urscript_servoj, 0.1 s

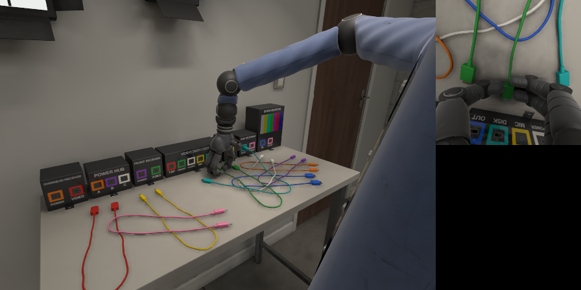R joints 107 42 -122 105 -63 2 50, 785 -270 2, 11 3 -99, -19 98 0, 11, tips 0 -19 158, 15 11 158, -15 18 160. Torso joints 660. Base. Camera 82 250 423, 77 -55 -33, -58 -81 0
servoj([1.8734, 0.7332, -2.1238, 1.8274, -1.1074, 0.0435, 0.8767])
rq_move(236)
set_thumb([0.000, -0.019, 0.158])
set_index([0.015, 0.011, 0.158])
set_middle([-0.015, 0.018, 0.160])
set_torso([0.660])
set_base([0.000, 0.000, 0.0000])

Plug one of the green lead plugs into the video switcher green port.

servoj([1.8792, 0.7359, -2.1215, 1.8314, -1.1128, 0.0439, 0.8783])
rq_move(255)
set_thumb([0.000, -0.005, 0.151])
set_index([0.015, 0.002, 0.154])
set_middle([-0.015, 0.006, 0.154])
